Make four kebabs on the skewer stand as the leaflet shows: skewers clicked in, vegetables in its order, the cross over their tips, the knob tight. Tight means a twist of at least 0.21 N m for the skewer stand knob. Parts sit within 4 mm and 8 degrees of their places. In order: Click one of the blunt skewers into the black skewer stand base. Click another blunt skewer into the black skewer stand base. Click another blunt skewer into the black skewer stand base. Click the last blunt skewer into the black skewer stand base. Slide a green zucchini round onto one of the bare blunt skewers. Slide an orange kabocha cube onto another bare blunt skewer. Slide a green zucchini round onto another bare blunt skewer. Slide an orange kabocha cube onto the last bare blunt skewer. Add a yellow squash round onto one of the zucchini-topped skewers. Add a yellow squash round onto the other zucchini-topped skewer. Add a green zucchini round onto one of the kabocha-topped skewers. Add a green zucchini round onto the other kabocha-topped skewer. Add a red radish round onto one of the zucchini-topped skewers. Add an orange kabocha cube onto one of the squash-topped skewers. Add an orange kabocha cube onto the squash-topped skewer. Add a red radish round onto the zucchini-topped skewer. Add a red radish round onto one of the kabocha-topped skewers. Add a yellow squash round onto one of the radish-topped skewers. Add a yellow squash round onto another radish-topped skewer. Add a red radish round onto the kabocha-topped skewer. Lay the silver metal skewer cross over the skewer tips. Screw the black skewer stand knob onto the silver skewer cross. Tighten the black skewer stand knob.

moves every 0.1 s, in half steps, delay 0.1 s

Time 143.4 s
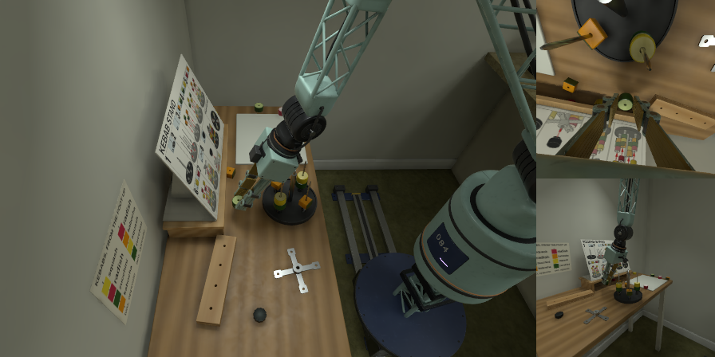C550 R491695394457590493517501401035e564508392

R526464513498474500500
R524464515498474500500
R524468517498474498500
R526466519498474498500
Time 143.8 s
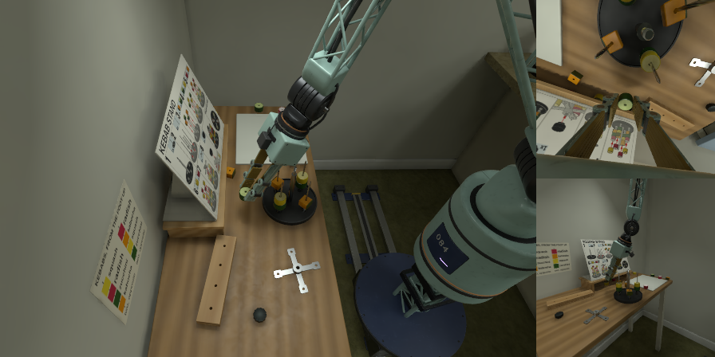C550 R496688396458590486533501405035e572502397

R527464521500472498500
R527462523500472498500
R531460525498468498500
R533456531498466498500
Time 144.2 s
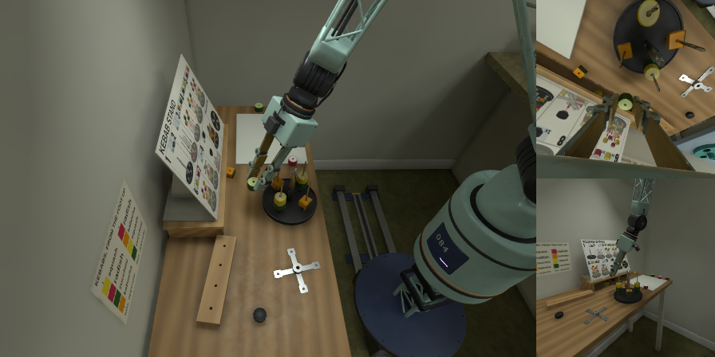C550 R502679401463590478553501415035e580497403

R535454537498462498500
R537454539500460498500
R541458543500460498500
R541460547500462498500
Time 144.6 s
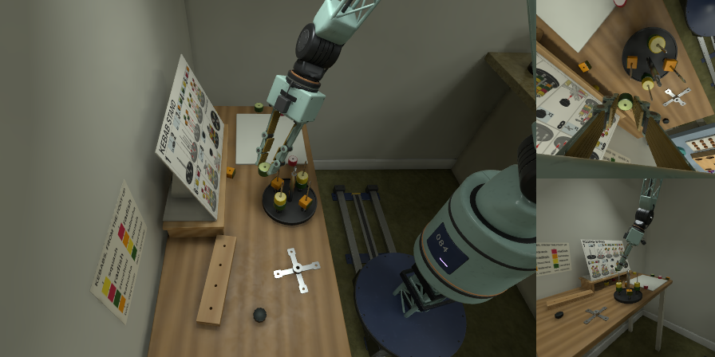C550 R510669408470590468574501433035e590492409

R541476547500464498500
R537492543500466496500
R527506531500474498500
R514514520500482498500
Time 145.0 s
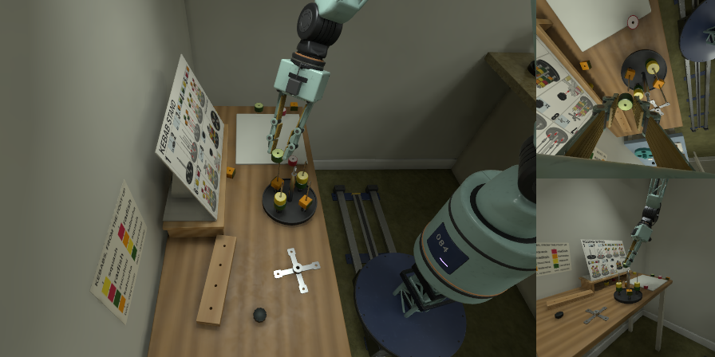C550 R517665417478590462587501451035e595491416

R506514508
R502506502
hold
hold
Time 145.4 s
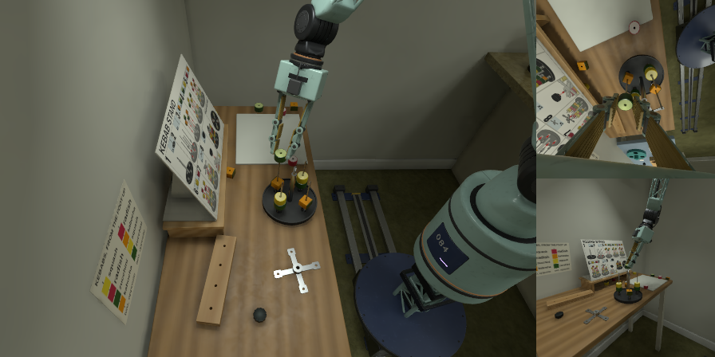C550 R520667419482590460591500458035e593494419

R498504496
R496510494
R498518494
R500524498
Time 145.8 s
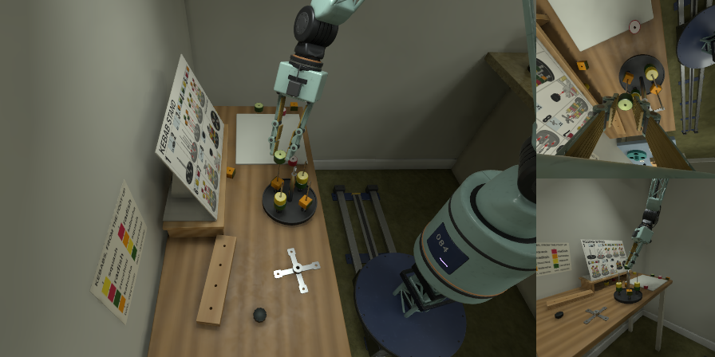C550 R519668418482590461591500458035e592494419

R500532500
R500542500
R500558500
R500572500
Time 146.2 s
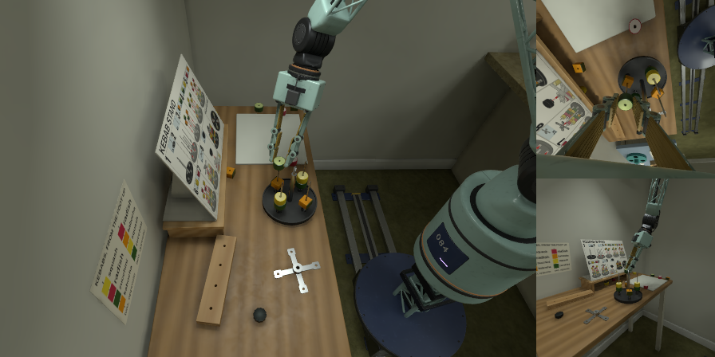C550 R519676418482590460591500458036e588497421

R500574500
R500562500
R500544500
R500530500502500500517
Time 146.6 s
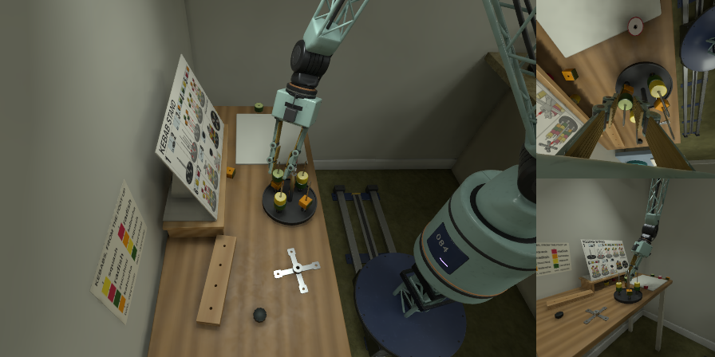C550 R519690418482590460591500458035e578506427

R500514500
R500504500
hold
hold
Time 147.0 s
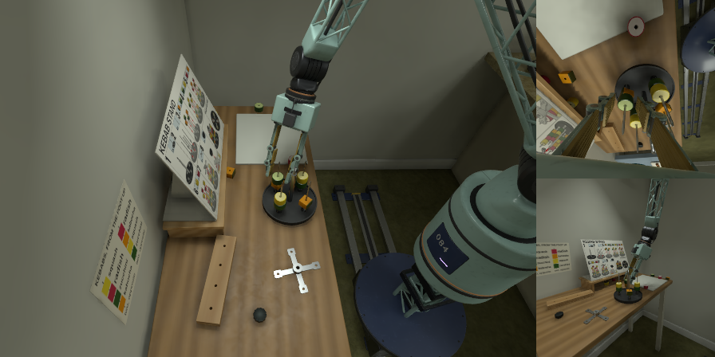C550 R519693418482590460591500458053e576509428

hold
R502488506
R504472514
R507456526502498500500
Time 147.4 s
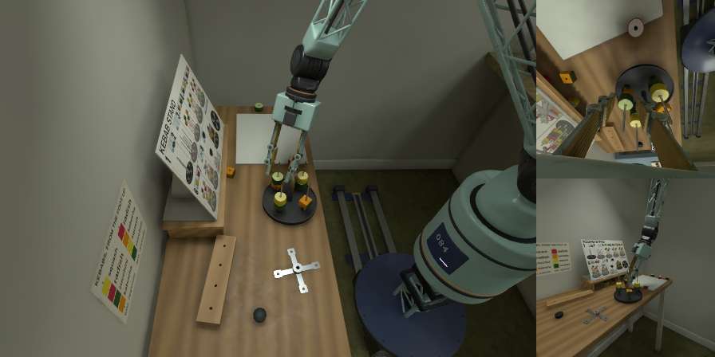C550 R519691419482590461591500458053e577508428

R507452540504494498500
R500456566506492496500
R492464588508490494500
R486476600510488494500
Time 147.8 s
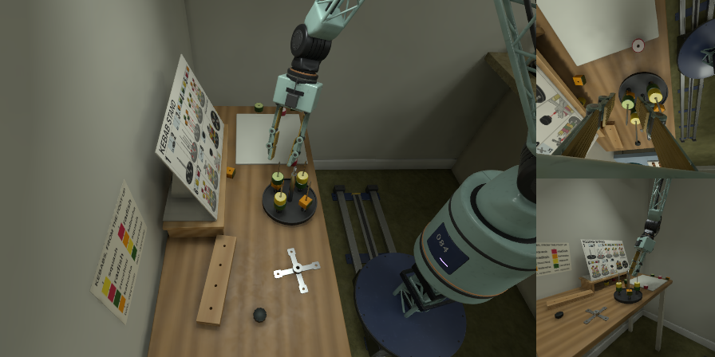C550 R520682430484592463593501462053e584503428

R484484602512486496500
R482492604514486496500
R480496606514488496500
R478500607514488496500
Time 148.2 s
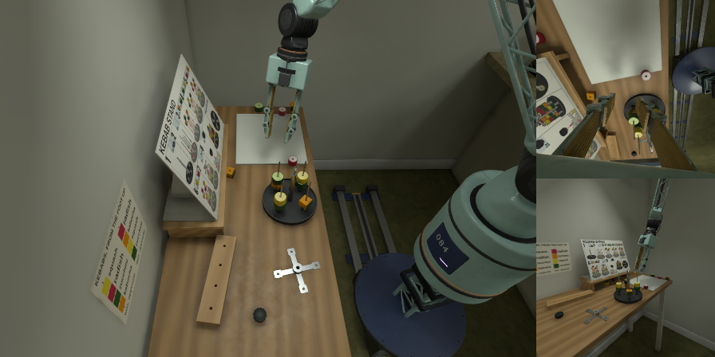C550 R517678452491595469596500471053e585505434

R478504607514488496500
R478508605514488498500
R478508605516488498500
R478512605516488498500
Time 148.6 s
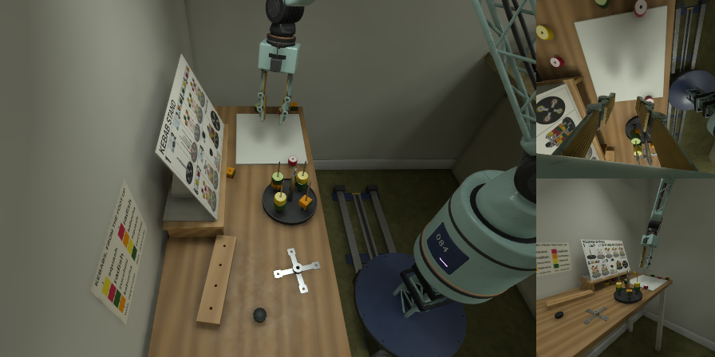C550 R512678474496597475598499480053e582512442

R476516605516488500500
R476520605516488500500
R478522603516488500500
R478526603516488500500
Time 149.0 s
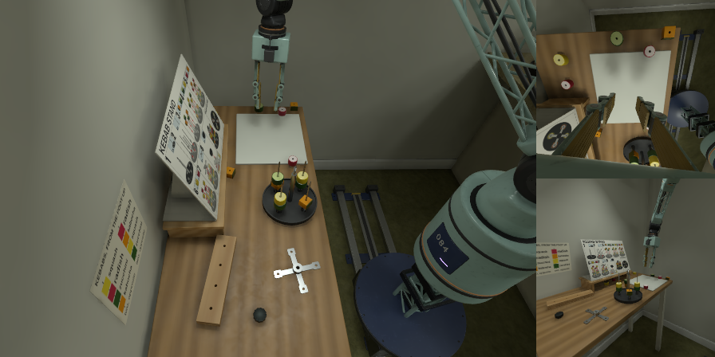C550 R508681493499598482599499488053e578521451

R478532603516488502500
R476538599516488502500
R478544595518488502500
R482548582516490502500
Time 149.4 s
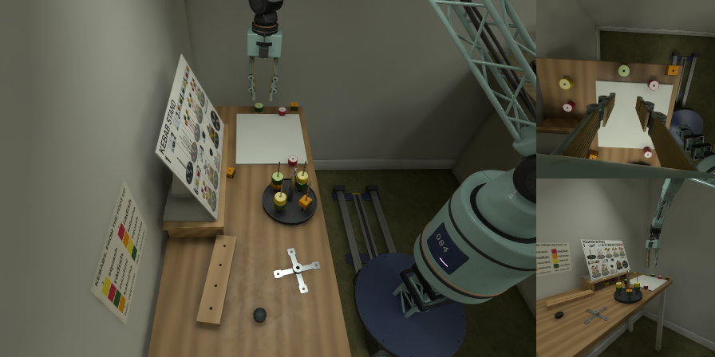C550 R503688517501600491600499499053e574532460

R486548566514492502500
R489540546512494502500
R493532526510496502500
R498514510
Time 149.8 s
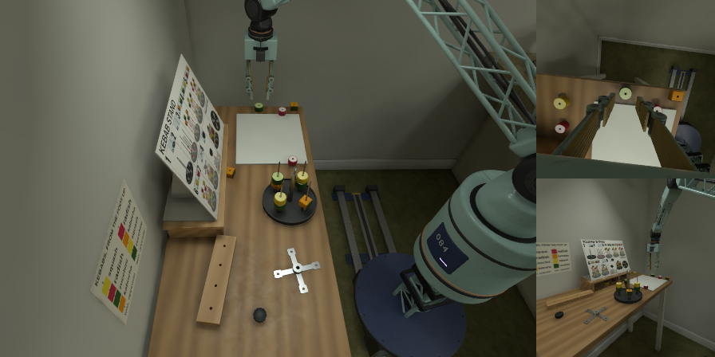C550 R500697529501600497600499504053e570543466

R500508502
hold
hold
R500514500
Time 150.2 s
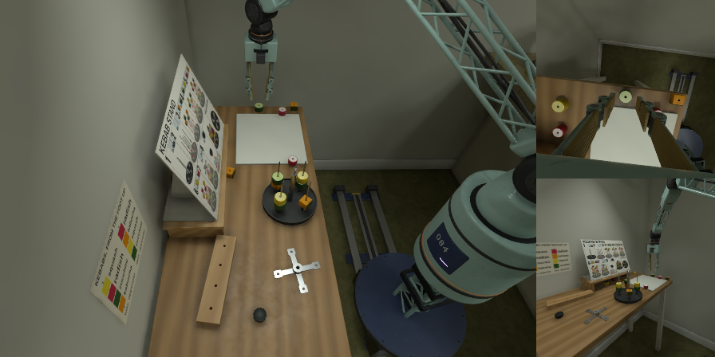C550 R500698530500600500600500504053e570543466

R500530500
R500550500
R500558498
R500550500
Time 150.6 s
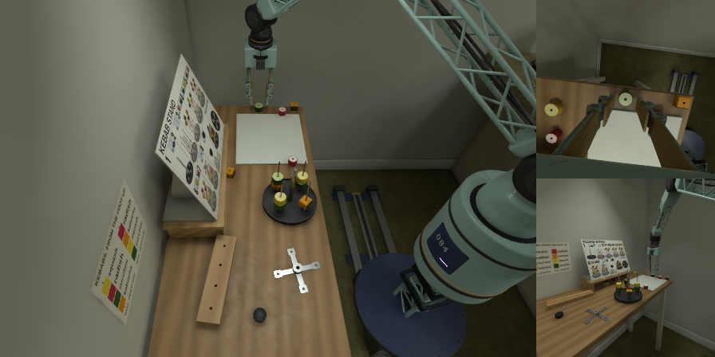C550 R500704530501600500600499504053e568547468

R500536500
R500516500
hold
hold
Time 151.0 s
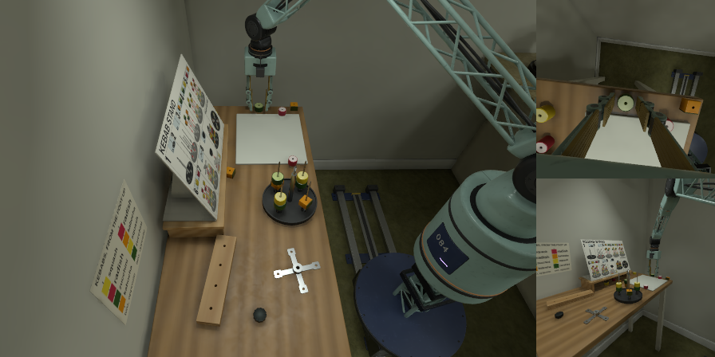C550 R500712530500600500600500504053e566551469

R500498500500500500460
R500500500500500500460
R500500500500500500460
R500500500500500500460
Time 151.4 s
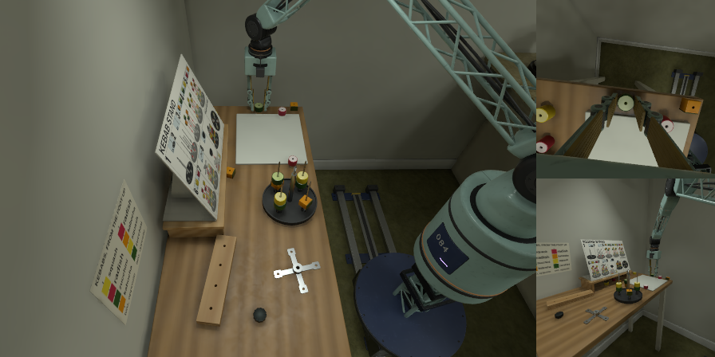C550 R500712530500600500600500504038e566551469

R500500500
hold
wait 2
R500484500
R502466496500498500500
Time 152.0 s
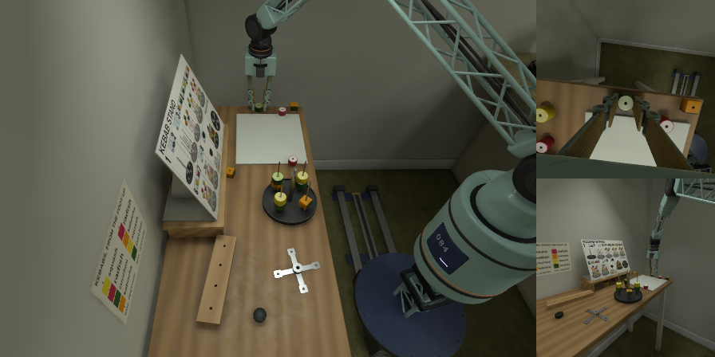C550 R500712530500600500600500504035e566551469

R506444482500492500500
R511432464500488500500
R517426440500486500500
R522428421498484498500
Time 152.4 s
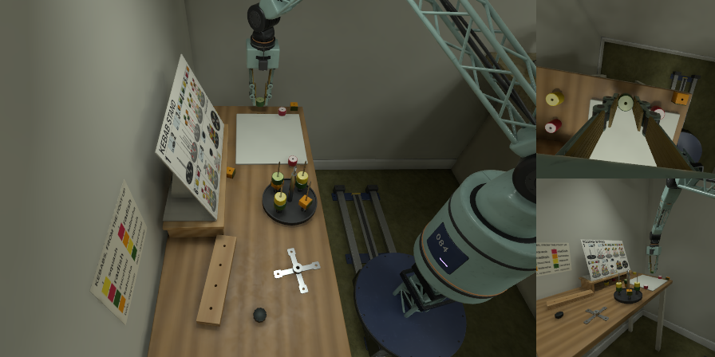C550 R502700525499600501599501511035e570542465

R526438411498482496500
R528444407496482496500
R528448405496484496500
R530450403496484496500
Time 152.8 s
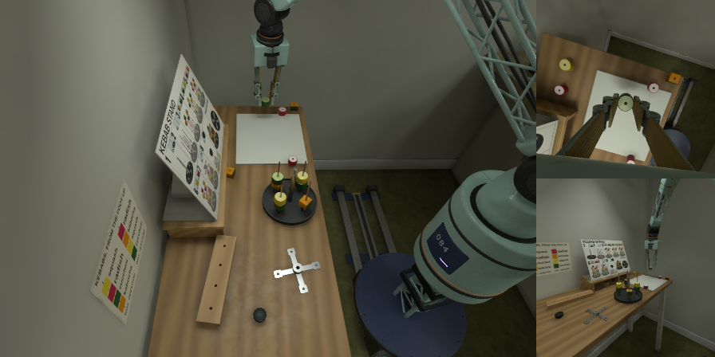C550 R507686506498600502597501523035e575524452

R528454401496482496500
R530458399496482496500
R530460399496482496500
R530462399496482496500
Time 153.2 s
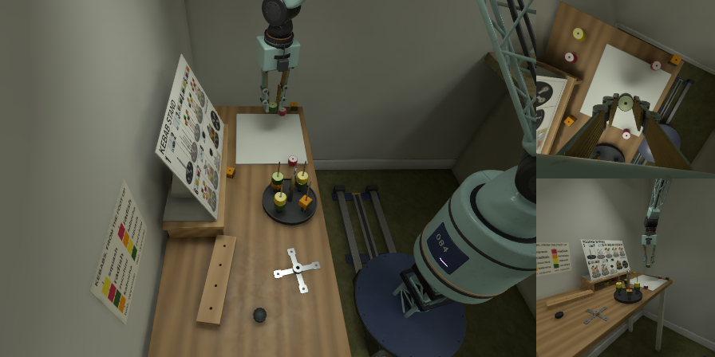C550 R514677485499600502593501536035e581509437

R530464397496482496500
R530468397496484496500
R532468397496484496500
R530470397494482498500
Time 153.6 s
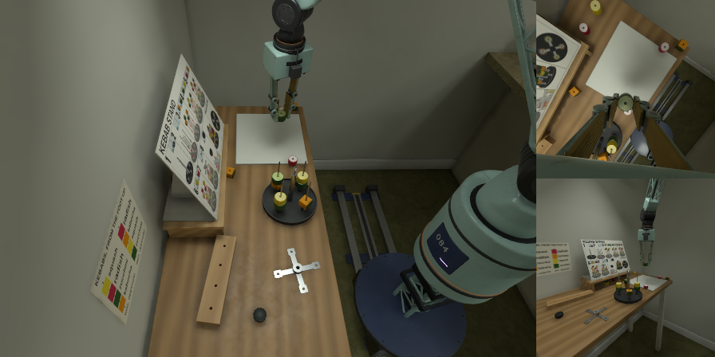C550 R520669463499600503588500547035e588498423

R530474395494482498500
R532478395496484496500
R531480393496482496500
R529482393496482498500
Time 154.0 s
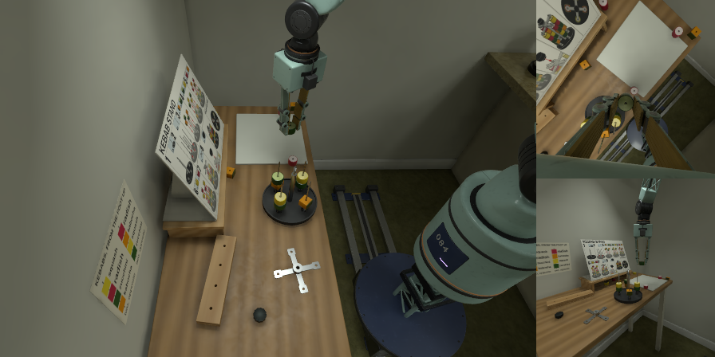C550 R527664441499600502582499558035e595489410

R529486393496482498500
R531492391494482496500
R531498391494482496500
R529506393494484498500
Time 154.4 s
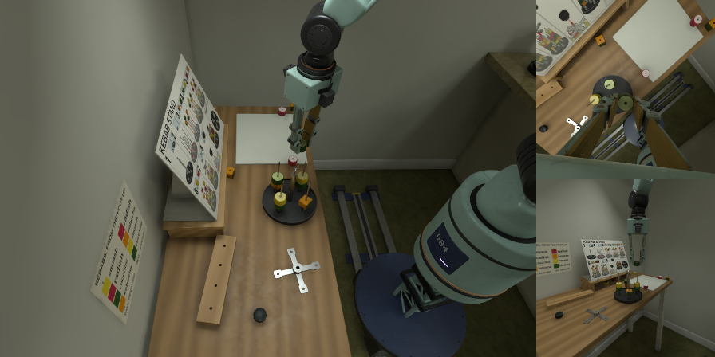C550 R534661418499600502573499568035e601483396

R528516403496486498500
R524526419496486498500
R515530444494488498500
R509524468
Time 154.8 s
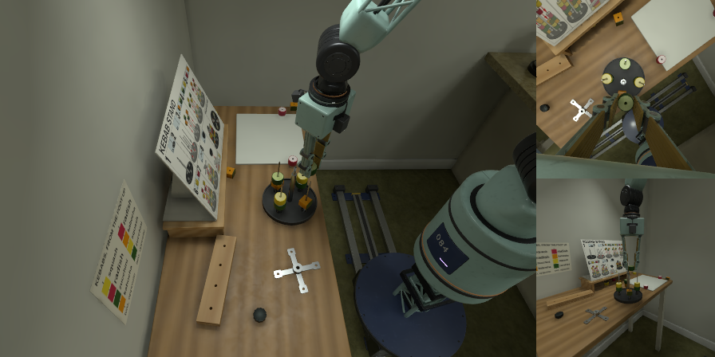C550 R539664401500600503566498575035e603481386

R502514488496498500500
R500506496
hold
hold
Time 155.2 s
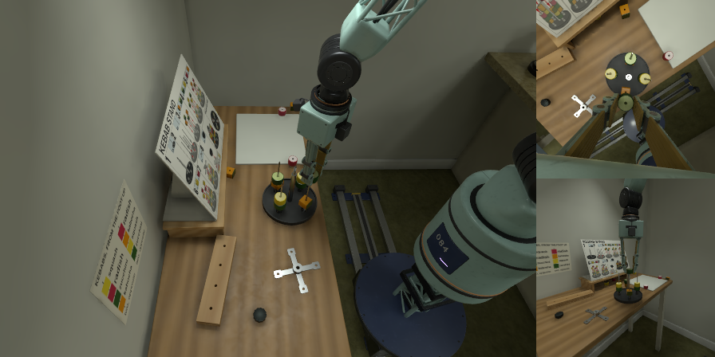C550 R540668397500600500564500577035e601482385

R500510500
R500520500
R498526500
R500528500
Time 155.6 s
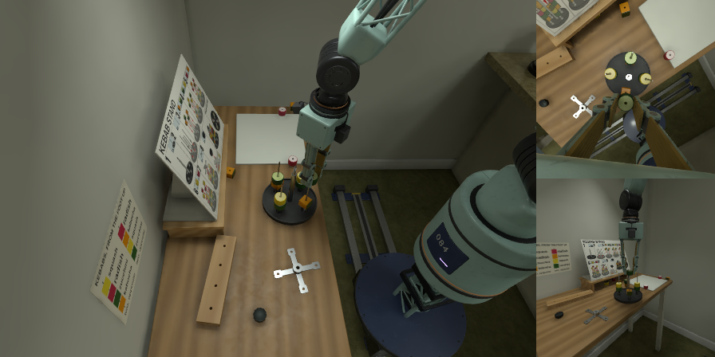C550 R540670397500600500564500577035e599483386

R500538500
R500550500
R498560500
R500568500
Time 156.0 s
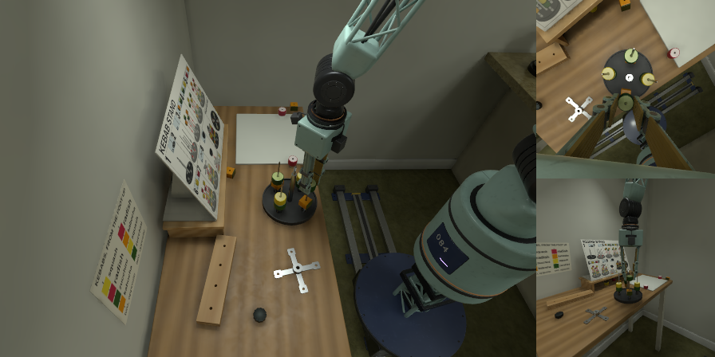C550 R540680397500600500564500577035e591487387

R500562500
R500548500
R500532500
R500524500500500500518
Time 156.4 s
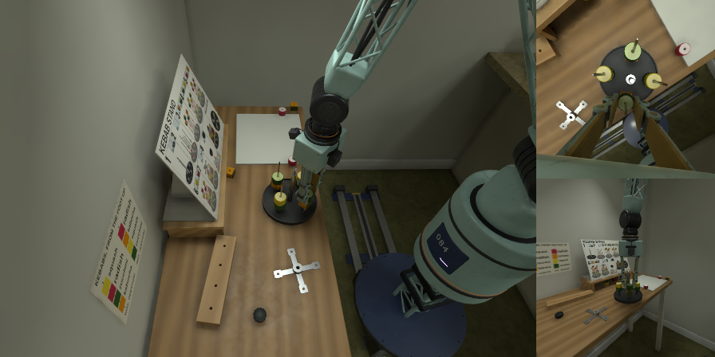C550 R540691397500600500564500577035e579495389

R500512500
hold
hold
hold
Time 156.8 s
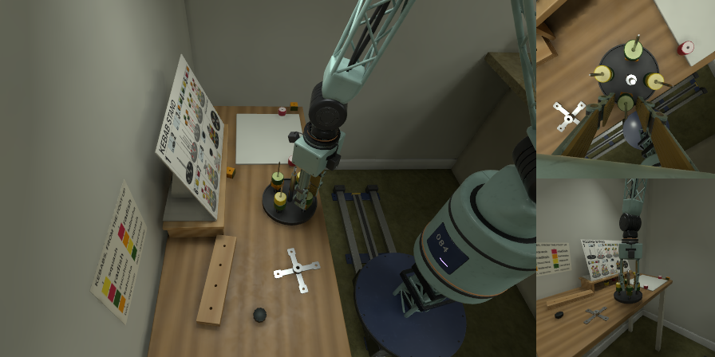C550 R540694397500600500564500577054e576497390

hold
R500486500
R500470500
R500444500
R500424502
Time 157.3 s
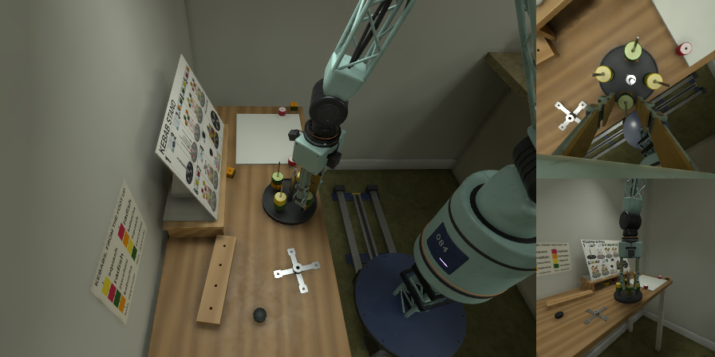C550 R540691397500600500564500577054e579495389

R498408508500496500500
R498404520500492500500
R495418542500492498500
R492438564500492498494
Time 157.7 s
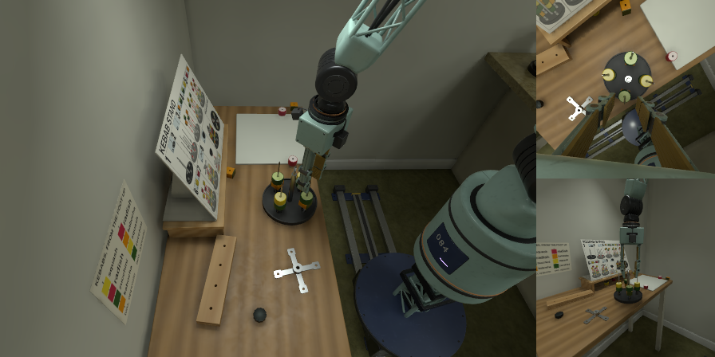C550 R540673399499600501562500579054e596485387

R488472586500492498500
R488500598500492498500
R486528602500492498500
R488544600502492498500
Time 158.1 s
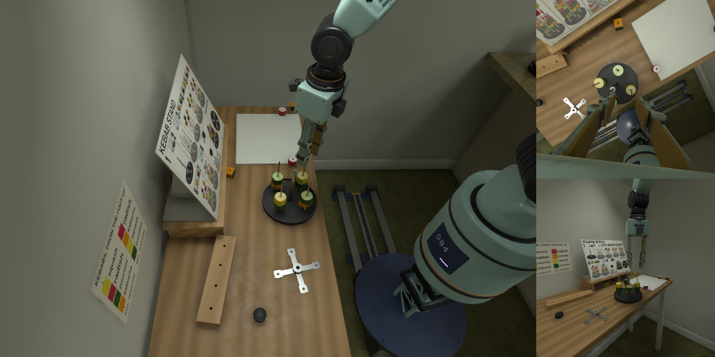C550 R538665415499600499557501582047e602483395

R490554594504492500500
R490562588506492502500
R490572580506492502500
R492578574506492500500
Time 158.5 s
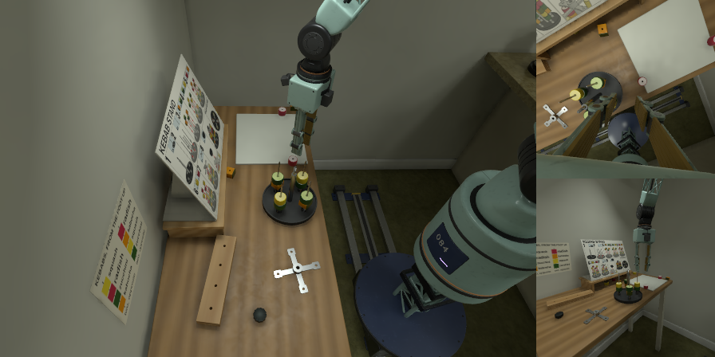C550 R535675435500600498552502586048e592491410

R493576562506492500500
R495570546504494502500
R497554528504496502500
R498536516
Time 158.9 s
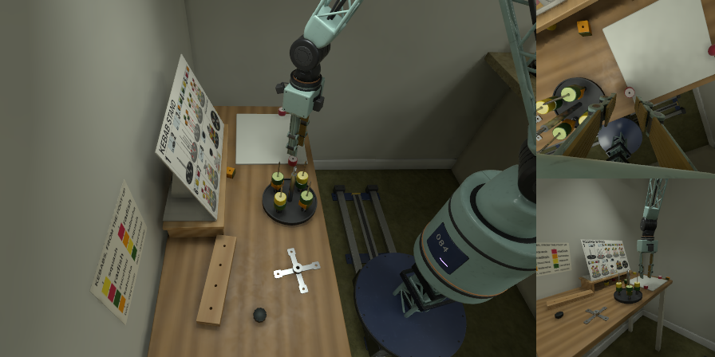C550 R533691448501600498547501588048e582502422

R500518506504498502500
hold
hold
hold
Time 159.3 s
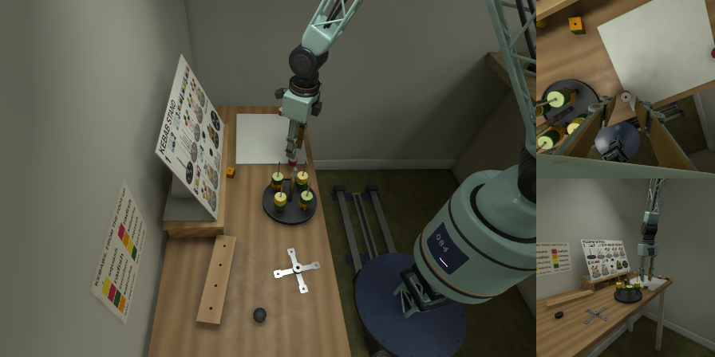C550 R533696450500600499546501589048e579505425

R500514500
R500530500
R500548500
R500556500
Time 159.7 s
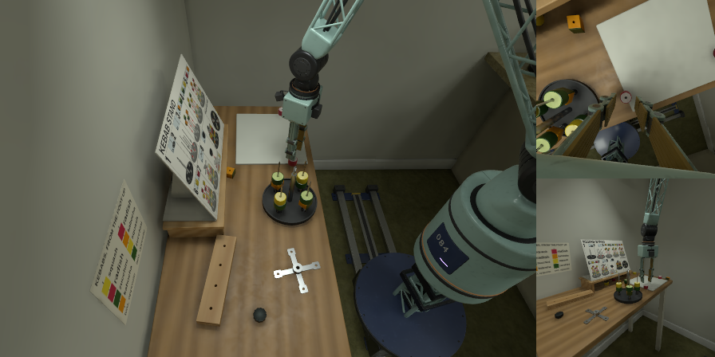C550 R533697450500600500546500589048e577507426

R500550500
R500536500
R502516500
hold
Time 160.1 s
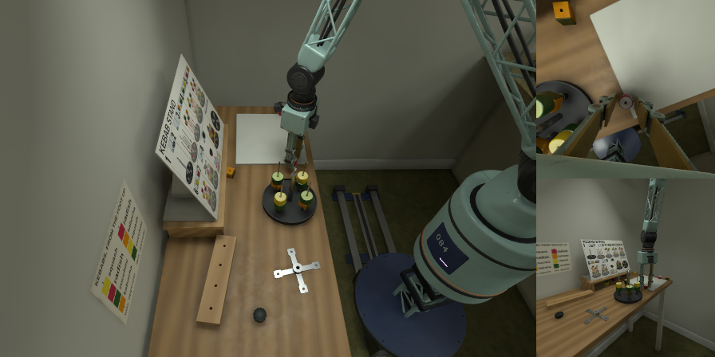C550 R533709450500600500546500589048e571514429

hold
R500500500500500500460
R500500500500500500460
R500500500500500500460
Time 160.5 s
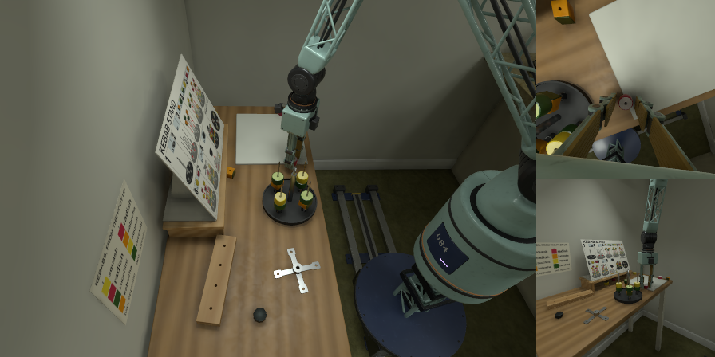C550 R533709450500600500546500589047e570515429

R500500500500500500464
hold
hold
hold
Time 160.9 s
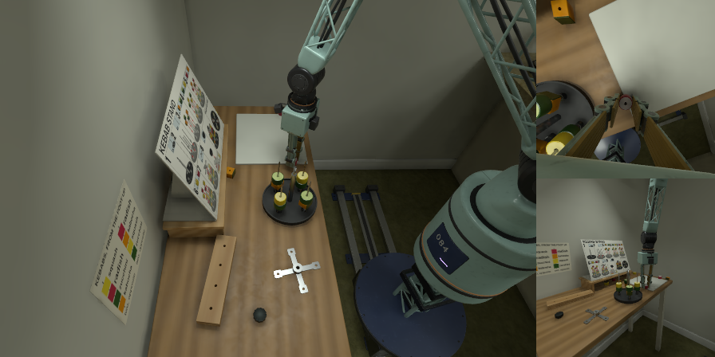C550 R533709450500600500546500589030e570515429

hold
R500486500
R500468498
R502440494500502500500
R502422490500506500500
R503408478500508498500
